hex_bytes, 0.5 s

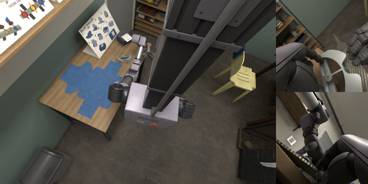R 222 1104 934, -65 6 75, -9 -100 0, 0, tips 16 39 124, 21 53 125, 5 53 125, -11 54 121, -29 50 109. L 157 1085 987, 0 100 1, -66 1 -75, 55, tips 16 -1 124, 25 -99 126, 5 -43 74, -11 -40 66, -27 -37 60. Base. Camera 1940, 9 90 42, 99 -10 0

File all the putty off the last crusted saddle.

8A5810808800800800FFF8008008008008008008008008008008008008008008008008008008008008002318008008007FF8067F4800800800800800800800800800800800800
